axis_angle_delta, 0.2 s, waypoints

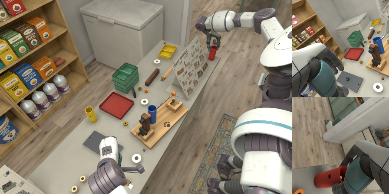R 501 -797 907, -25 24 -94, -70 -71 1, 28, tips 21 24 153, 22 89 155, 9 55 78. L 532 435 1151, 15 -15 -98, -77 60 -22, 47, tips 21 -24 153, 33 -91 155, 9 -92 155. Base. Camera 208 632 1907, 38 -53 -76, -85 -53 -6

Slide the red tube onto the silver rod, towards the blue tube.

right position: 0.1 0.0 1.0; rotation: -0.03 -0.13 0.99 0.3; gripper: 1.3; thumb: 0.1 1.4 -0.2; index: 0.2 -1.3 -0.3; middle: 0.0 0.0 0.0
left position: 0.0 0.0 0.0; gripper: 4.7; thumb: 0.0 0.0 0.0; middle: 0.0 0.0 0.0
base: 0.0 0.0 0.0
